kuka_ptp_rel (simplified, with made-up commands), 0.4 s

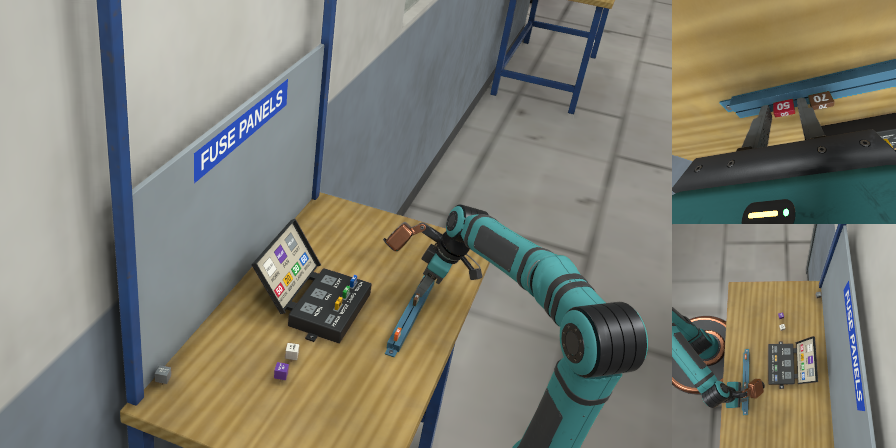R joints 77 -14 121 19 61 -60, 231 -462 898, 32 -14 -94, 42 91 0, 37. Camera 617 1121 2108, -8 -83 -55, -100 4 9

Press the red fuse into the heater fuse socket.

PTP_REL {A1 -0.14, A2 0.00, A3 0.01, A4 -0.08, A5 -0.01, A6 0.16}
GRIP(0.0)
